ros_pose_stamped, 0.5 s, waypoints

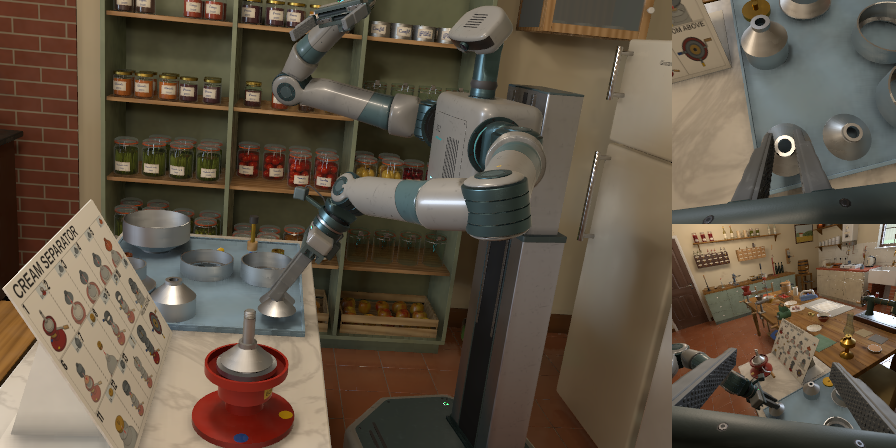R 464 -52 597, 55 77 -32, 73 -63 -27, 128. L 577 273 75, 51 -14 -85, -26 -96 0, 27. Base. Camera 801 1526 601, -25 -93 -28, -97 23 9
right_pose: {position: {x: 0.4642, y: -0.0521, z: 0.5975}, orientation: {x: -0.769, y: -0.267, z: -0.472, w: 0.338}}
right_gripper: {position: 0.1280}
left_pose: {position: {x: 0.5767, y: 0.2732, z: 0.0755}, orientation: {x: 0.954, y: -0.127, z: 0.270, w: 0.037}}
left_gripper: {position: 0.0266}
base: {forward: 0.0000, left: 0.0000, turn_left: 0.000}

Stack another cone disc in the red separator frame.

right_pose: {position: {x: 0.4638, y: -0.0518, z: 0.5976}, orientation: {x: -0.769, y: -0.267, z: -0.473, w: 0.338}}
left_pose: {position: {x: 0.6288, y: 0.4472, z: 0.1821}, orientation: {x: 0.959, y: 0.084, z: 0.271, w: -0.024}}
left_gripper: {position: 0.0168}
base: {forward: 0.0000, left: -0.0001, turn_left: 0.000}
